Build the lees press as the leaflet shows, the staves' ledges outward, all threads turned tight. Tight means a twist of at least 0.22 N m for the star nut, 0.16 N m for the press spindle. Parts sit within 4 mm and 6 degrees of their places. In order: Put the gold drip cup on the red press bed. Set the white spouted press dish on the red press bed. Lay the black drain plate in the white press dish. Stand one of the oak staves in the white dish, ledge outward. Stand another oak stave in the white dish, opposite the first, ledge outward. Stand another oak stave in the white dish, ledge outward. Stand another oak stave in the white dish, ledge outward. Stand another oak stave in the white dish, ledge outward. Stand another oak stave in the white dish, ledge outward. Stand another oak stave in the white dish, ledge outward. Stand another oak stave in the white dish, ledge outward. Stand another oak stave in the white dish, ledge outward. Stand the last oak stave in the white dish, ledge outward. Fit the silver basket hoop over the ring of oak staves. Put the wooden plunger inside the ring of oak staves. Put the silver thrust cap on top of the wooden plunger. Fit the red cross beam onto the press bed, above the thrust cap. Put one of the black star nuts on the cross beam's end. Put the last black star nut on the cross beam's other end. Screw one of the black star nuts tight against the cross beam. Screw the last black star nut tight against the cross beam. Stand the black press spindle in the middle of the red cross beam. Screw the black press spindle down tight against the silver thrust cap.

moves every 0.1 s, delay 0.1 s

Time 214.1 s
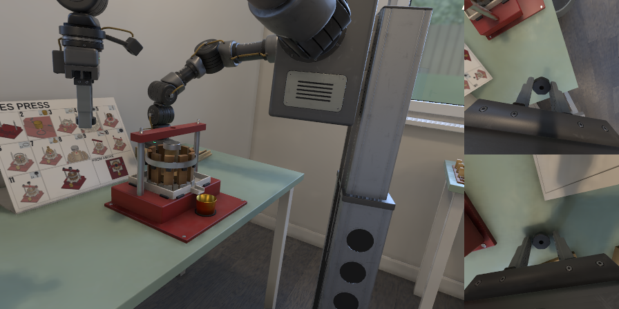C515 R438600533500600500418500557040e477490560 L436529390500600500536500407032e462443337

R500500500500500500467
hold
hold
R501497500500499500500 L501500503500498500500
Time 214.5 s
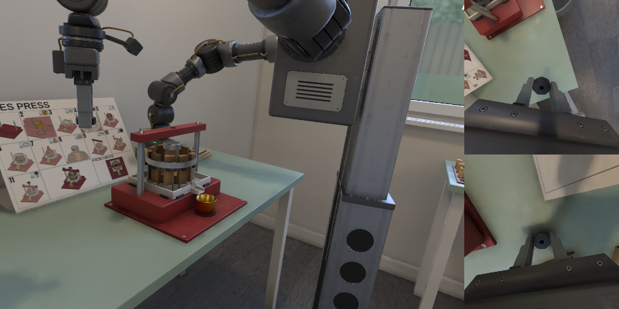C515 R438600533500600499418500557033e477490560 L436529390500600500536500407032e462443337

R501490500500498500500 L501500508500493500500
R500478500500491500500 L502500518500484500500
R500464500500482500500 L504501530500474500500
R500451500500474500500 L506502540500466500500
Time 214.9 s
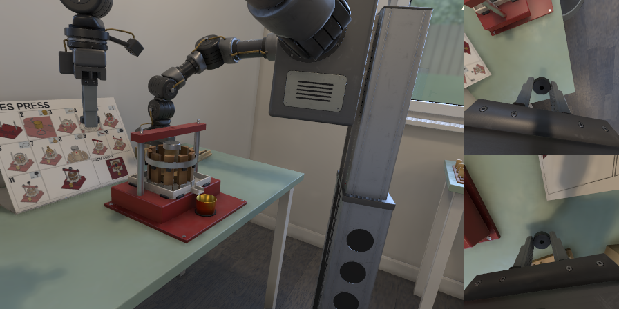C515 R438593533499600500412500548033e477487561 L437529395500600500552500414032e460442340

R501443500500468499500 L507503546500460500500e480493540
R506440495500464499500 L507503549500457500500e480495544
R513441487500462499500 L507503550501455500500e482496546
R522448478500462499500 L507503549501455500500
